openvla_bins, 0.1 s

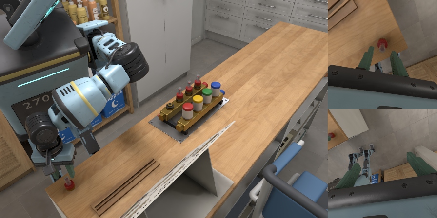R -634 92 566, 3 76 65, -80 41 -43, 110. L -322 210 821, 4 76 65, -100 6 -2, 40. Base. Camera 763, -3 -76 -65

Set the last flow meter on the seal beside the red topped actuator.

128 128 128 128 128 128 255 128 135 134 128 129 129 92 128 128 128
